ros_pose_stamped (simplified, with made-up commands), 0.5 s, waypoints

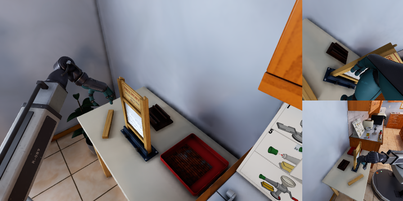R 581 177 239, -10 -16 -98, 82 -58 1, 60, tips 15 10 122, 21 85 123, 4 85 123, -13 85 119, -28 86 105. Base. Camera 229 -440 798, 57 50 -64, 64 -77 -4
pose: {position: {x: 0.5812, y: 0.1773, z: 0.2392}, orientation: {x: 0.884, y: 0.457, z: -0.083, w: 0.050}}
gripper: {position: 0.0602}
thumb: {thumb_x: 0.0148, thumb_y: 0.0098, thumb_z: 0.1222}
index: {index_x: 0.0214, index_y: 0.0851, index_z: 0.1232}
middle: {middle_x: 0.0041, middle_y: 0.0849, middle_z: 0.1229}
ring: {ring_x: -0.0127, ring_y: 0.0853, ring_z: 0.1192}
little: {little_x: -0.0278, little_y: 0.0860, little_z: 0.1053}
base: {forward: 0.0000, left: 0.0000, turn_left: 0.000}

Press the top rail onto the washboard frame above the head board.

pose: {position: {x: 0.6186, y: 0.2486, z: 0.0654}, orientation: {x: 0.954, y: 0.300, z: 0.000, w: 0.001}}
thumb: {thumb_x: 0.0148, thumb_y: 0.0096, thumb_z: 0.1222}
index: {index_x: 0.0214, index_y: 0.0855, index_z: 0.1231}
middle: {middle_x: 0.0041, middle_y: 0.0850, middle_z: 0.1229}
ring: {ring_x: -0.0126, ring_y: 0.0856, ring_z: 0.1192}
little: {little_x: -0.0278, little_y: 0.0870, little_z: 0.1053}
base: {forward: 0.0000, left: 0.0000, turn_left: -0.001}
